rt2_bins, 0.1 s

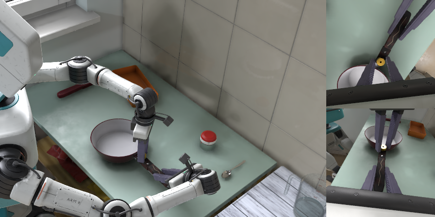R 540 -173 833, -27 76 -59, 94 34 0, 27. L 506 -76 848, 0 0 -100, -55 -83 0, 36. Base. Camera 58 -1187 2093, 32 69 -65, 93 -36 7

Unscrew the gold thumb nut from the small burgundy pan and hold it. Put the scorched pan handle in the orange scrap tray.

0 128 128 128 128 128 128 255 128 128 128 128 128 121 182 128 128 128
